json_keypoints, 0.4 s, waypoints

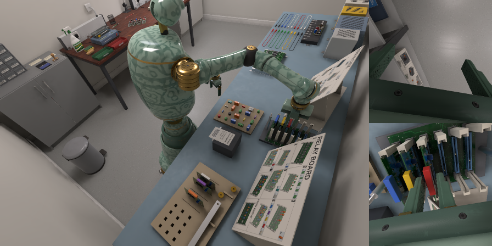R 433 -534 947, 0 0 -100, 52 -86 0, 21. L 398 105 706, 0 0 -100, 0 100 0, 110. Base. Camera -166 -869 1697, 16 62 -77, 89 -42 -15
{"right": {"points": [432.5, -533.8, 1067.1, 422.2, -516.8, 947.1, 443.2, -551.6, 947.2]}, "left": {"points": [398.2, 105.0, 826.1, 398.0, 170.0, 706.1, 398.1, 40.0, 706.1]}, "base": [0.0, 0.0, 0.000]}

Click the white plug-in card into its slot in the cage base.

{"right": {"points": [432.8, -532.9, 1083.7, 422.3, -515.9, 963.7, 443.4, -550.7, 963.8]}, "left": {"points": [398.2, 105.1, 825.8, 398.1, 170.1, 705.8, 398.1, 40.1, 705.8]}}
